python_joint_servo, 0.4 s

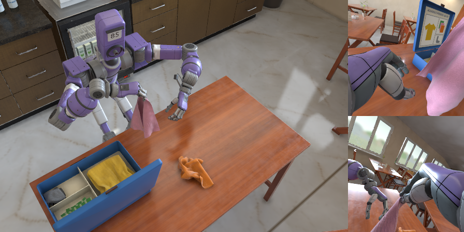R joints 127 45 -45 102 105 -61 9, 518 -46 406, 16 58 -80, 48 66 57, 0, tips 14 41 126, 22 50 126, 3 48 126, -13 47 122. L joints 121 61 -75 107 111 -43 34, 546 92 199, -19 -71 -68, -95 32 -7, 40, tips 15 -19 125, 21 -74 125, 4 -74 126, -12 -75 121. Torso joints 262. Base. Camera 1401 -586 1486, -49 41 -77, 61 79 3
right.servo_j([2.221, 0.789, -0.785, 1.776, 1.828, -1.073, 0.154])
right.gripper.move(0.000)
right.move_thumb(0.014, 0.041, 0.126)
right.move_index(0.022, 0.050, 0.126)
right.move_middle(0.003, 0.048, 0.126)
right.move_ring(-0.013, 0.047, 0.122)
left.servo_j([2.115, 1.072, -1.316, 1.865, 1.940, -0.755, 0.598])
left.gripper.move(0.040)
left.move_thumb(0.015, -0.019, 0.125)
left.move_index(0.021, -0.074, 0.125)
left.move_middle(0.004, -0.074, 0.126)
left.move_ring(-0.012, -0.075, 0.121)
torso.move(0.262)
base.move(0.000, 0.000, 0.000)

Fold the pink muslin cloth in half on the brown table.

right.servo_j([2.178, 0.694, -0.710, 1.582, 2.043, -1.219, -0.153])
right.move_thumb(0.017, 0.057, 0.120)
right.move_index(0.020, 0.040, 0.122)
right.move_middle(0.004, 0.043, 0.124)
right.move_ring(-0.013, 0.048, 0.122)
left.servo_j([2.119, 1.014, -1.314, 1.824, 1.946, -0.774, 0.614])
